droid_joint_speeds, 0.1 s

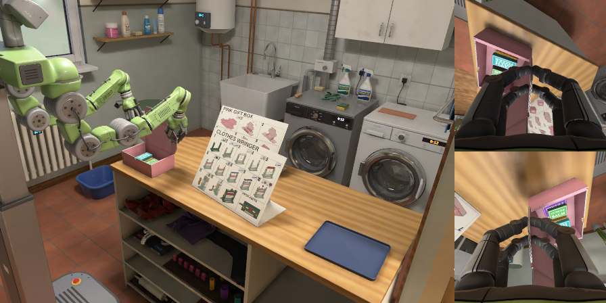R joints 5 13 67 34 71 -136 -104, 616 -164 1028, 12 32 -94, -92 39 1, 0, tips 18 -7 145, 18 5 144, -18 7 144, -18 -6 144. L joints 0 15 58 46 74 -141 -94, 613 123 1028, 12 -31 -94, 92 40 -1, 0, tips 18 8 144, 18 -5 143, -18 -7 143, -18 6 143. Torso joints 747. Base. Camera -492 -1377 1739, 71 56 -43, 64 -77 4

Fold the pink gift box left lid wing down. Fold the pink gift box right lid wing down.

[-0.13, -0.59, 0.37, 0.37, -0.46, 0.34, 0.83, 1.00, 0.000, 0.000, 0.000, 0.000, 0.000, 0.000, 0.000, 0.000, 0.000, 0.000, 0.000, 0.000, -0.16, -0.46, 0.26, 0.34, -0.46, 0.27, 0.86, 1.00, 0.000, 0.000, 0.000, 0.000, 0.000, 0.000, 0.000, 0.000, 0.000, 0.000, 0.000, 0.000, 0.005, 0.000, 0.000, 0.00]
